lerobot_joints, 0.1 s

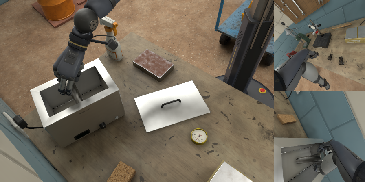R joints 82 93 -101 51 105 -29 -29, 377 -865 205, -2 -33 -95, 92 -37 11, 47, tips 15 16 124, 24 77 125, 7 78 125, -10 40 62, -21 40 57. L joints 87 13 -74 99 52 -100 77, 542 -31 338, 0 0 -100, -100 0 0, 96, tips 15 12 123, 21 -106 124, 4 -106 125, -13 -107 122, -28 -104 102. Torso joints 861. Camera 872 -608 827, -58 -5 -81, 4 99 -9
{"right_j1.pos": 82.0, "right_j2.pos": 93.0, "right_j3.pos": -101.4, "right_j4.pos": 51.4, "right_j5.pos": 105.3, "right_j6.pos": -28.8, "right_j7.pos": -28.6, "right_grip.pos": 49, "right_thumb_x.pos": 14.9, "right_thumb_y.pos": 16.2, "right_thumb_z.pos": 124.0, "right_index_x.pos": 24.1, "right_index_y.pos": 77.3, "right_index_z.pos": 125.3, "right_middle_x.pos": 6.6, "right_middle_y.pos": 78.2, "right_middle_z.pos": 125.4, "right_ring_x.pos": -9.8, "right_ring_y.pos": 40.0, "right_ring_z.pos": 62.1, "right_little_x.pos": -21.3, "right_little_y.pos": 39.7, "right_little_z.pos": 57.2, "left_j1.pos": 86.9, "left_j2.pos": 12.9, "left_j3.pos": -74.0, "left_j4.pos": 99.2, "left_j5.pos": 52.0, "left_j6.pos": -100.0, "left_j7.pos": 77.2, "left_grip.pos": 100, "left_thumb_x.pos": 15.0, "left_thumb_y.pos": 12.0, "left_thumb_z.pos": 123.1, "left_index_x.pos": 21.1, "left_index_y.pos": -105.6, "left_index_z.pos": 124.2, "left_middle_x.pos": 4.0, "left_middle_y.pos": -106.2, "left_middle_z.pos": 125.3, "left_ring_x.pos": -12.6, "left_ring_y.pos": -106.9, "left_ring_z.pos": 121.5, "left_little_x.pos": -28.2, "left_little_y.pos": -104.3, "left_little_z.pos": 102.2, "t1.pos": 861.0}

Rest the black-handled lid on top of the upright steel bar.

{"right_j1.pos": 82.9, "right_j2.pos": 93.7, "right_j3.pos": -99.2, "right_j4.pos": 52.2, "right_j5.pos": 102.2, "right_j6.pos": -31.0, "right_j7.pos": -27.4, "right_grip.pos": 49, "right_thumb_x.pos": 14.7, "right_thumb_y.pos": 15.9, "right_thumb_z.pos": 124.0, "right_index_x.pos": 24.0, "right_index_y.pos": 77.7, "right_index_z.pos": 125.4, "right_middle_x.pos": 6.8, "right_middle_y.pos": 77.6, "right_middle_z.pos": 125.5, "right_ring_x.pos": -9.8, "right_ring_y.pos": 40.0, "right_ring_z.pos": 63.3, "right_little_x.pos": -20.7, "right_little_y.pos": 39.1, "right_little_z.pos": 59.5, "left_j1.pos": 87.0, "left_j2.pos": 13.0, "left_j3.pos": -73.9, "left_j4.pos": 99.3, "left_j5.pos": 52.0, "left_j6.pos": -100.0, "left_j7.pos": 77.3, "left_grip.pos": 100, "left_thumb_x.pos": 15.0, "left_thumb_y.pos": 12.0, "left_thumb_z.pos": 123.1, "left_index_x.pos": 21.1, "left_index_y.pos": -105.6, "left_index_z.pos": 124.2, "left_middle_x.pos": 4.0, "left_middle_y.pos": -106.2, "left_middle_z.pos": 125.3, "left_ring_x.pos": -12.6, "left_ring_y.pos": -106.9, "left_ring_z.pos": 121.5, "left_little_x.pos": -28.2, "left_little_y.pos": -104.3, "left_little_z.pos": 102.2, "t1.pos": 861.0}
